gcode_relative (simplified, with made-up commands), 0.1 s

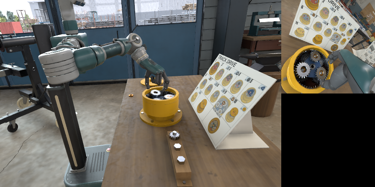R 455 -345 163, -3 -3 -100, 87 -49 -1, 59, tips 15 10 124, 24 84 125, 7 84 125, -10 40 66, -21 39 59. Base. Camera 305 -1056 453, 10 91 -40, 99 -13 -6

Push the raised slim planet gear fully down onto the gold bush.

G91 G1 X1.4 Y5.0 Z1.0 A1.8 B-0.5 C3.2 S62.6
